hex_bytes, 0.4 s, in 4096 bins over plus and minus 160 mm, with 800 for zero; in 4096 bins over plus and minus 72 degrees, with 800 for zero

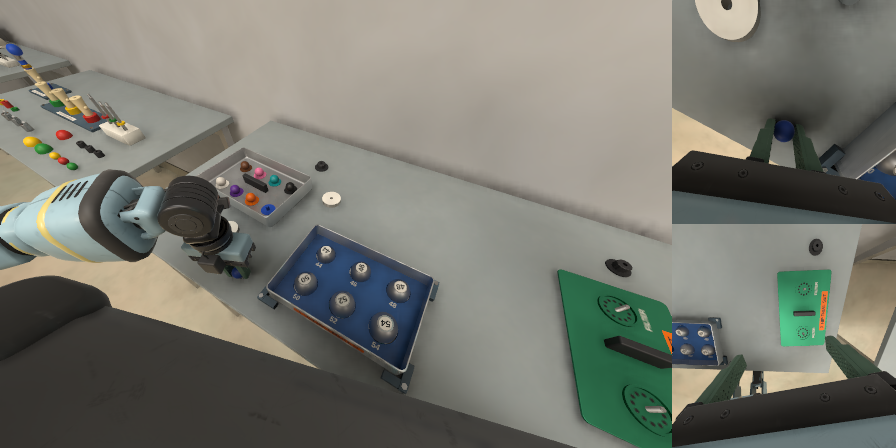R 461 138 106, 0 100 0, 97 0 -25, 110. L -218 454 232, 0 100 0, 99 0 -13, 26. Base. Camera 1289, 0 78 63, 100 0 0

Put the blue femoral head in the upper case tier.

8008008008008008000008797FF69A7FF7F8808FD9800800800
